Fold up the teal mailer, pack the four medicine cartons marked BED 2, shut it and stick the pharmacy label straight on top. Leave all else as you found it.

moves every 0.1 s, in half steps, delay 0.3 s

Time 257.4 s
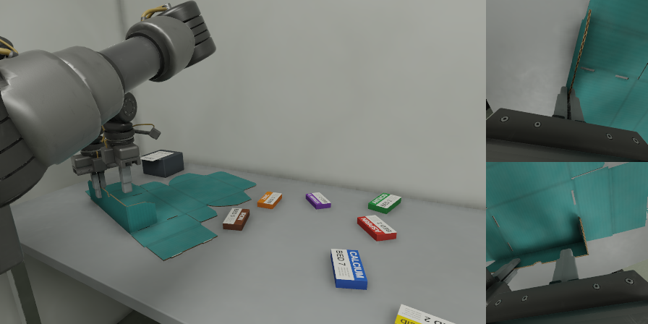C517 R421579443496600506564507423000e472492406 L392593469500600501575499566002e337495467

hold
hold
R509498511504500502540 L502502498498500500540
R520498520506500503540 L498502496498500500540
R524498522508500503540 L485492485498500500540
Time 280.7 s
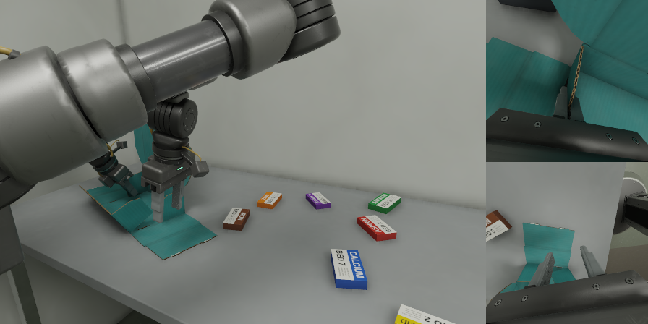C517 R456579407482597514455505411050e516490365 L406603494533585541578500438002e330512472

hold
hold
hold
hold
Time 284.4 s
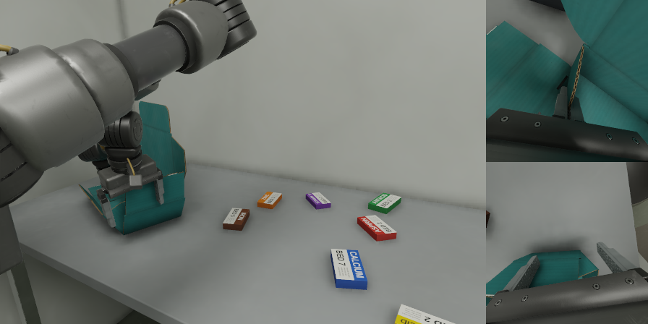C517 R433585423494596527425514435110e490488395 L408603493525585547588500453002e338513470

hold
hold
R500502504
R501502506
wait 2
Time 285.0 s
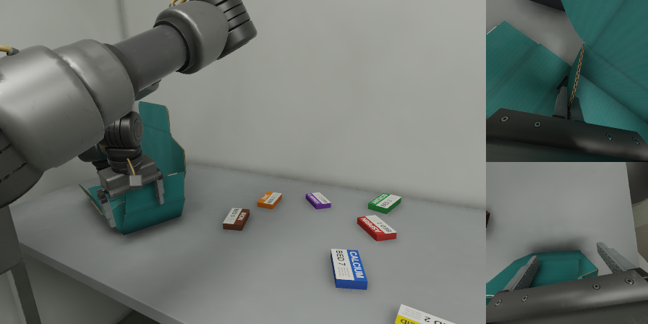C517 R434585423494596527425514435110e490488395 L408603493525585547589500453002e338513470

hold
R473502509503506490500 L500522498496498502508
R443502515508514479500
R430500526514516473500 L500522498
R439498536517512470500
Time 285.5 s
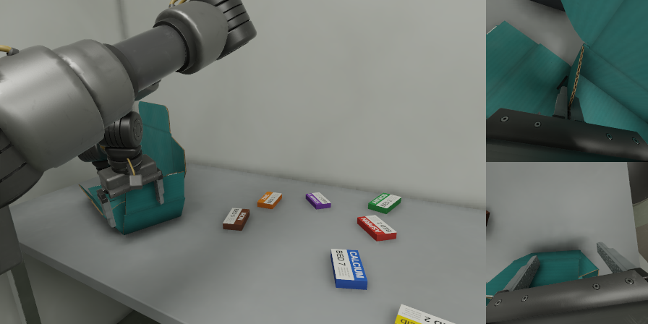C517 R434585423494596527425514435110e490488395 L408603493525585547589500453002e338513470

R462498548519510470500
R483500558522508474500
R507504558514504483500
R523506554505500491500e498506502
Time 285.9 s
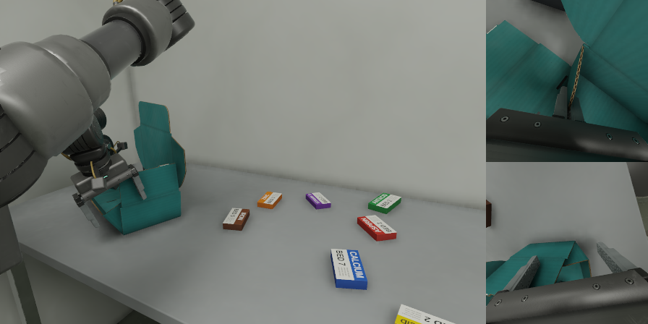C517 R421585428515592535423533445110e458483408 L408603492525585547589500454003e338513470

R532510547
R530512545498498502500
R516524541495498507500
R499536532493496509500
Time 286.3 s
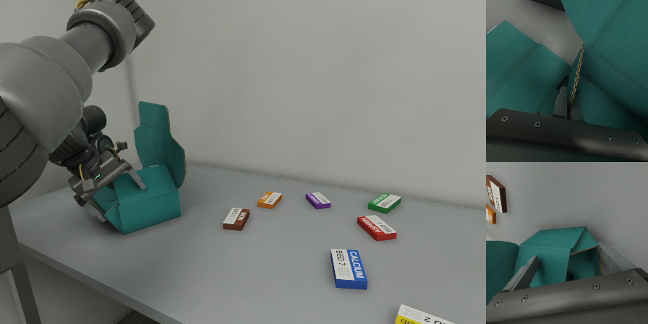C517 R421585439529585544427549453110e444484411 L408603492525585547589500454003e338513470

R493542517492488505500
R496542500492478497500
R499536486487462487500
R500532476482448480500e496504502
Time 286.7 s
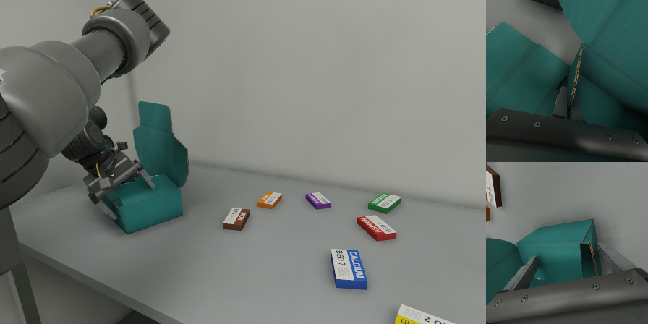C517 R424589446526587542426546451110e450488411 L408603492524585547589500455003e339513470

R510520473480442476500
R516512474480442476500
R522508480478442478500
R525504486476442476500e546504494 L498522498496502502500
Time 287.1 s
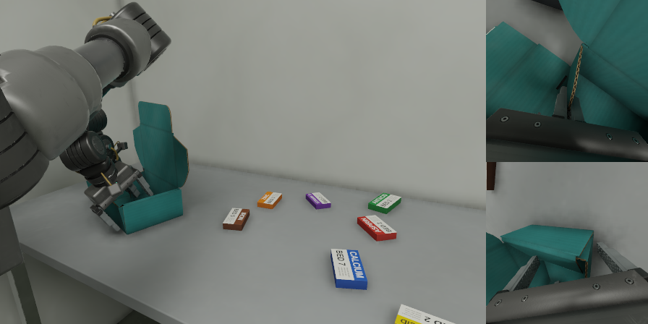C517 R423595444525587542446549431110e449491413 L408603492524585547589500455003e339513470

R527502489476442476500e548508494
R530502493476442476500
R532498501476442476500
R535496511476444476500
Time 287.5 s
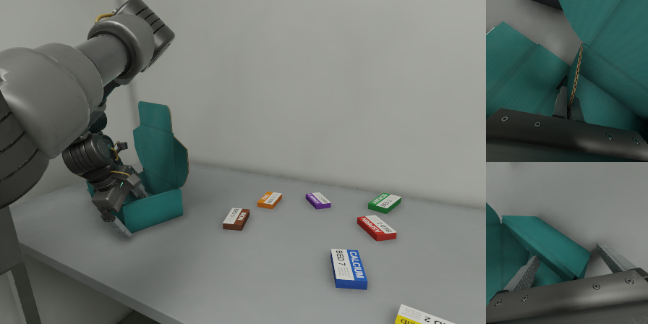C517 R427595440524588541490544411110e453491412 L408603492524585547589500455003e339513470

R538496517476444476500 L500518500
R538500517476448474500 L500514500
R536512523479468470500 L500510502
R531524527483488469500 L500506504
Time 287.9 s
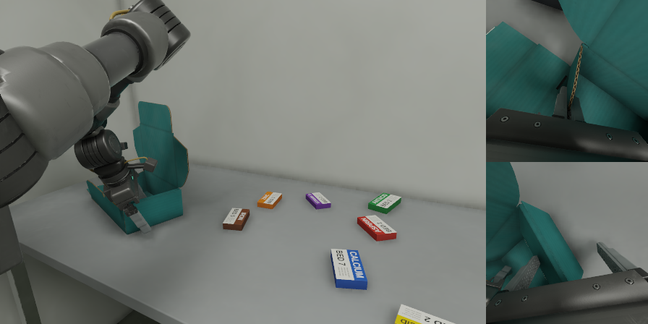C517 R433594440524590536536527411110e460489410 L408603492524585547589500455003e339513470

R518520520490498481500 L500504504
hold
hold
hold
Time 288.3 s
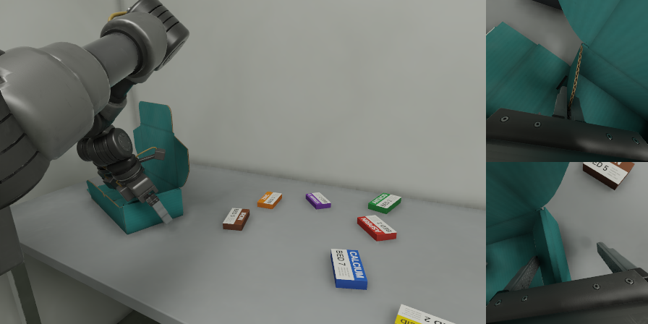C517 R440596444533589529561503421110e457490411 L408603493524585547589500454003e339513470

R501500506500498500460
R499500512500498498460
R501500514500498498460
R501502512498496500460
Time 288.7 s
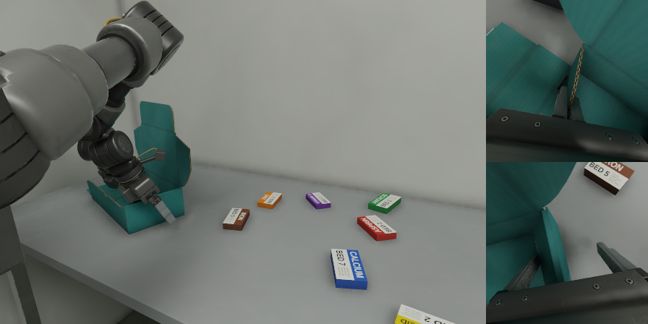C517 R441597445536589528561500421110e455491411 L408603493524586546589500454003e338513470

R501500514498496500460
R501500512500496500460
R501498508500498500460
R502496502500500500460
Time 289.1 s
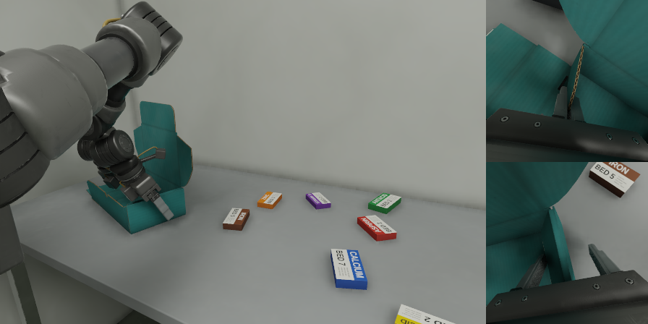C517 R441597448536589529563500422073e455492412 L408603493524585546589500454003e338513470

R502494500500500500470
hold
R500498504
hold
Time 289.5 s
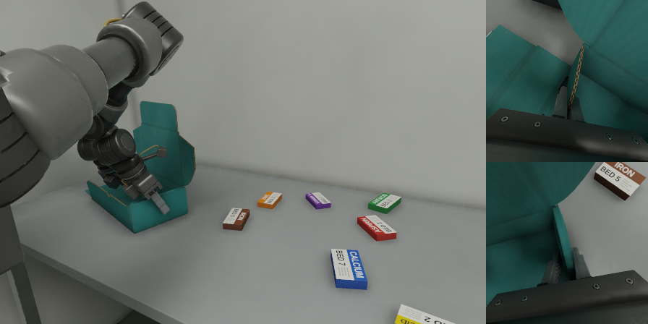C517 R441596450535589529564500423018e456491411 L408603493524586546589500454003e338513470

hold
hold
R500512502500504500507
R500526502e507536509
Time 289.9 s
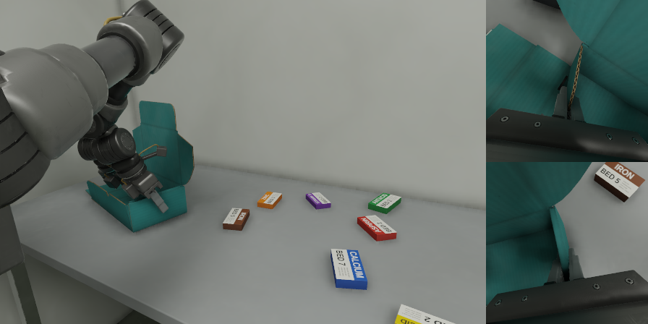C517 R441596449535589530566500424009e456491411 L408603493524586546589499455003e338513470

R502530502e515542509
R502540502498504500507e511546509
R502544502 Le504496500
R500540502498504500507
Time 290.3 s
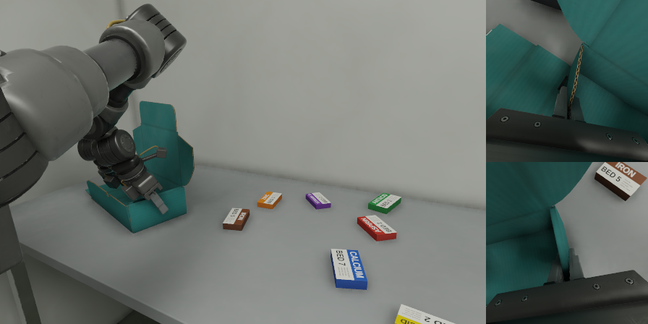C517 R441597449535589531565500424010e457493412 L408603493524585546589500455003e339513470

R502538504
hold
hold
hold
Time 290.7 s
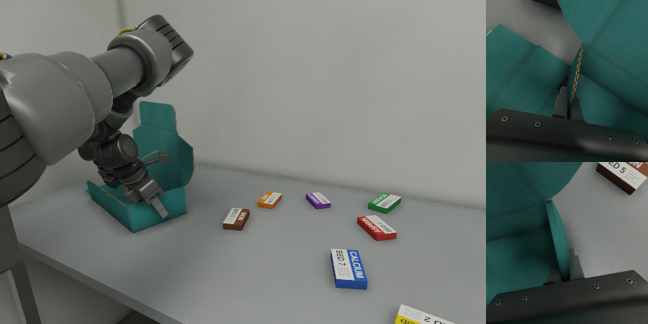C517 R441600449532590528565501424010e460497412 L408603493523585547589500455003e339512470

hold
hold
hold
hold
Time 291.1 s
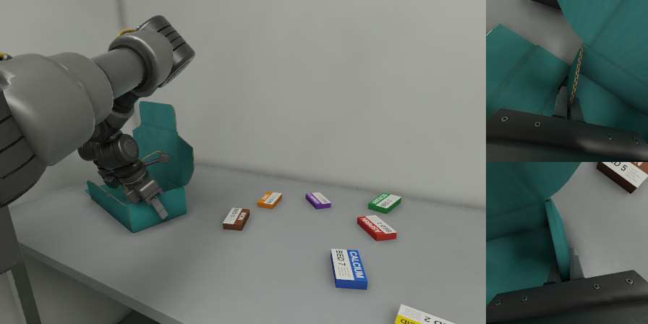C517 R441600449532591528565501424010e461498412 L408603493524585547589500455003e339512470

R505532506505504491509
hold
R505534506
R505532506
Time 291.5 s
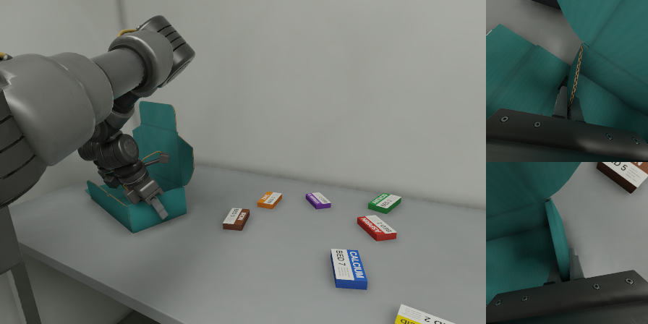C517 R441600449532591528565501424010e461498412 L408603493524585547589500455003e339512470

R505524506
R505514506
R505510506
hold
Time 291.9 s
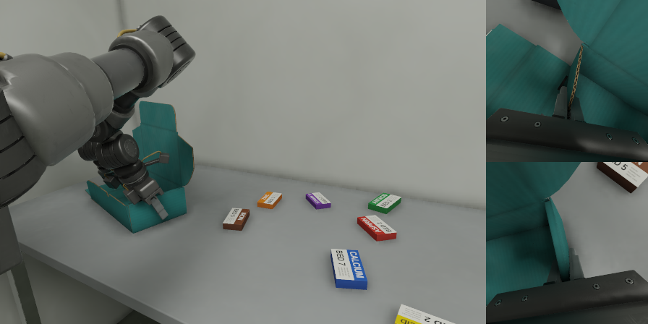C517 R441600449531591528565501424010e461498412 L408603493523585547589500455003e339512470

hold
R505512506
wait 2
R505512506505504491490 L504504498498502500532
hold
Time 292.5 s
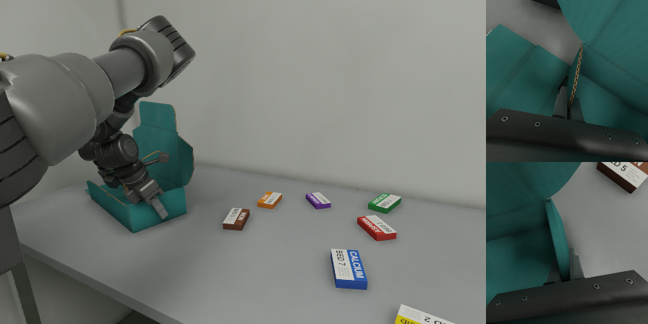C517 R441600449532591528565501424010e460498412 L408603493524585547589500455003e339512470

hold
hold
hold
R505512506505502493500
L495482490
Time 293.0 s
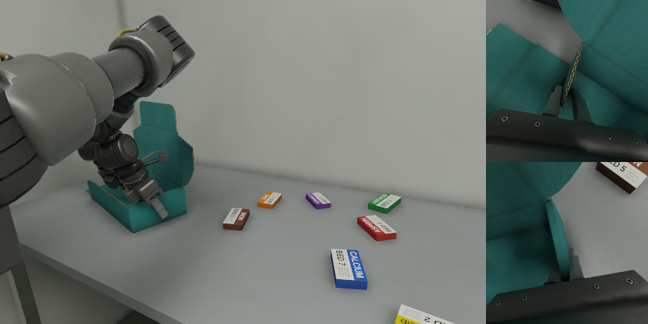C517 R441600449532590528565500424009e460498412 L408603493524586546589500454028e339512470

L485444471498502502500
L479420468496510502500
R505512506 L474424474491522507500
L475440486487530511500
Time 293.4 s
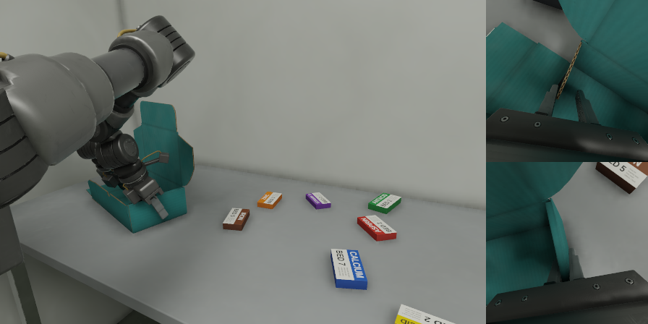C517 R441600449532591528565500424009e460497412 L407600491524586546589500454035e338511470

L477450494485534513500
L480456496485534513500e463458493
L478458496485534511500
L482468498487528509500
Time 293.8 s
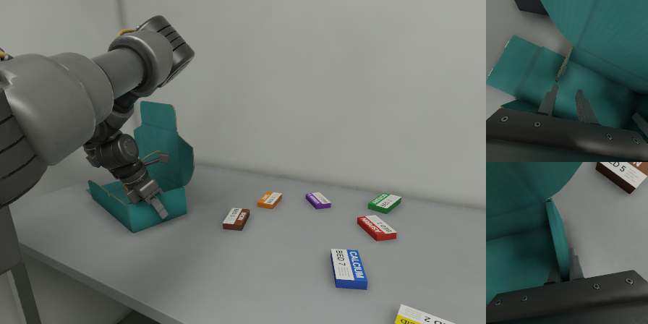C517 R441600449532591528565500424009e460498412 L402584485526590535579501439035e330499470

L492486501
L500498502
hold
hold
